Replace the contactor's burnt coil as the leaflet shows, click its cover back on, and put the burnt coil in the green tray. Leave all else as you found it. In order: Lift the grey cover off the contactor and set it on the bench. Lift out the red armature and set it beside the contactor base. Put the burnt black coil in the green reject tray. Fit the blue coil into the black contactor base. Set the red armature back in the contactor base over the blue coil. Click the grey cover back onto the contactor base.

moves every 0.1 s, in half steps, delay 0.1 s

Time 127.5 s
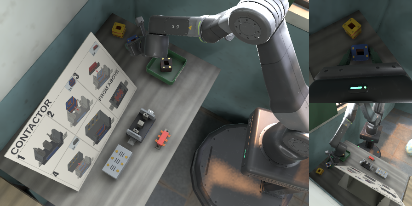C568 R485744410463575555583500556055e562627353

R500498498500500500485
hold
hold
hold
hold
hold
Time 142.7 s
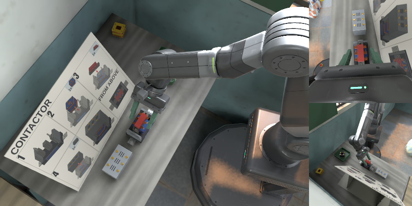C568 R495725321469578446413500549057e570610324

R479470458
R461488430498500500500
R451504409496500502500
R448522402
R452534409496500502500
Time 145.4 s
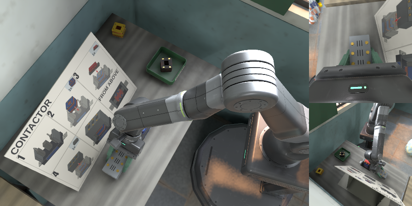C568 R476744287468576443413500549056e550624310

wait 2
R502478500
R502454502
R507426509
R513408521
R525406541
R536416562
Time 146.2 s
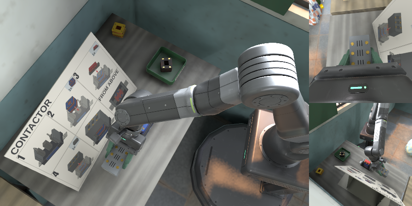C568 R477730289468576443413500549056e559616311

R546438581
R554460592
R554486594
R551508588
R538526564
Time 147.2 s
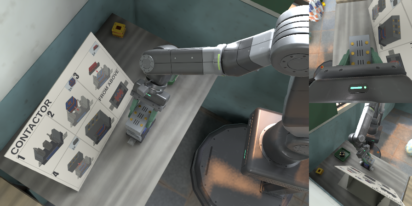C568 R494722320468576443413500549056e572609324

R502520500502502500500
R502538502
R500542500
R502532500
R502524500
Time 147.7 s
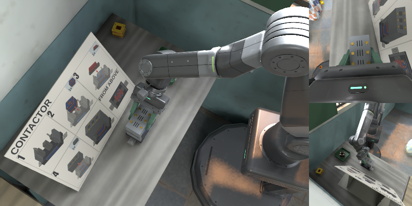C568 R494729320467576444413500550056e568612325

R502518500
R502516500
R502518500
R502520500
hold
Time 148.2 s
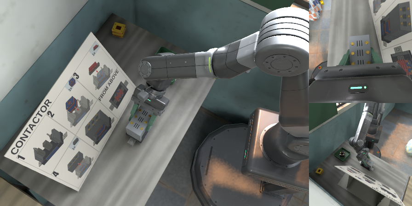C568 R494731320467575443413500550056e566613327

hold
R502506500
R502496500
R502494500
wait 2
R502496500
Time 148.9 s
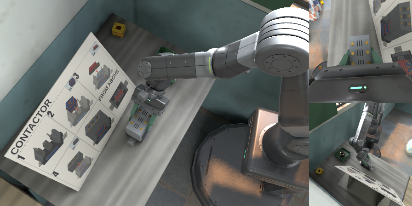C568 R494731320467576443413500550056e566613326

R502498500502500500519
R502500500
hold
hold
R502496500
R502474500
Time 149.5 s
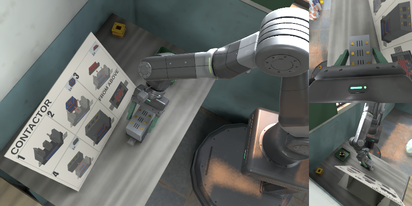C568 R494731320467576444413500550075e566613326

R504448500
R514424502
R527412507
R556420515
R579440520
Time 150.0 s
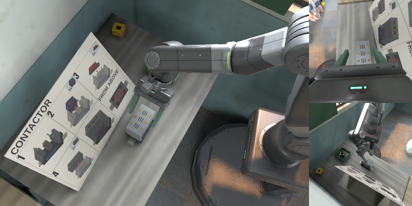C568 R498714321467576444413499550075e577606323

R577464519
R560480513
R533492508
hold
hold
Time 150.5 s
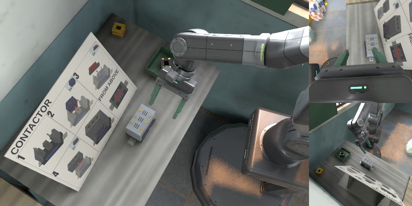C568 R513707325467576444413499550075e592600321

hold
hold
hold
hold
hold
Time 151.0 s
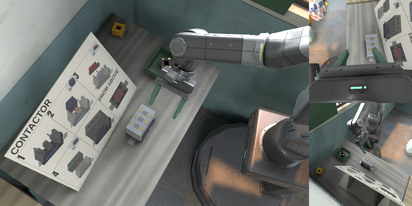C568 R513707325467576444413500550075e592600321

hold
hold
hold
hold
hold
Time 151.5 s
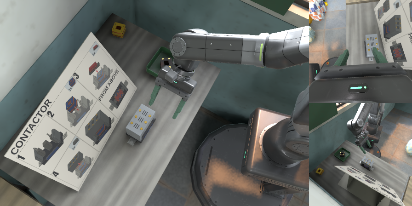C568 R513707325467576444413500550075e592600321

done
